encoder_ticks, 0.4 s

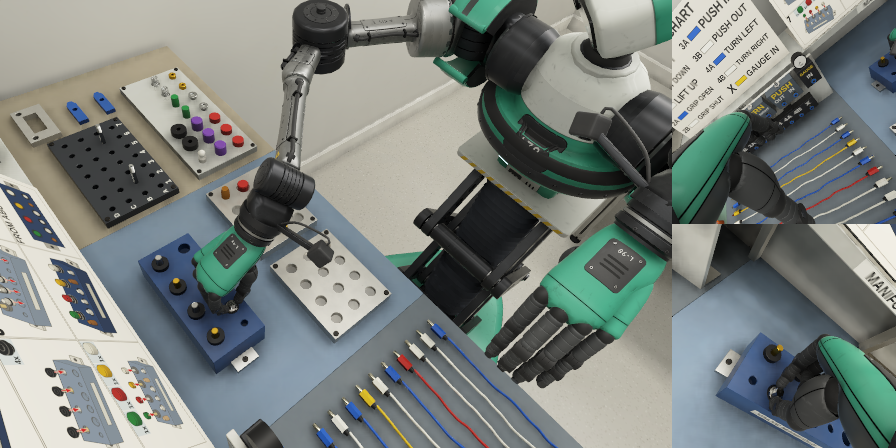R joints 93 34 -89 81 57 -64 54, 658 -129 67, 0 0 -100, 100 0 0, 4, tips 15 33 124, 16 59 125, 6 44 65, -10 42 58, -22 41 53. L joints 104 55 -61 116 76 -100 55, 475 181 296, 0 0 -100, -100 0 0, 96, tips 15 12 123, 21 -106 124, 4 -106 125, -13 -107 122, -28 -104 102. Torso joints 235. Base. Camera 814 157 727, -47 -37 -80, -74 66 13
3110,2440,1039,2970,2699,1320,2660,4,15,33,124,16,59,125,6,44,65,-10,42,58,-22,41,53,3228,2677,1356,3370,2910,910,2677,96,15,12,123,21,-106,124,4,-106,125,-13,-107,122,-28,-104,102,235,0,0,2048

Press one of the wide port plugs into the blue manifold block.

3111,2439,1040,2969,2700,1318,2659,9,15,30,124,15,61,126,6,44,65,-10,42,58,-21,40,53,3228,2676,1356,3370,2910,910,2677,96,15,12,123,21,-106,124,4,-106,125,-13,-107,122,-28,-104,102,235,0,0,2048
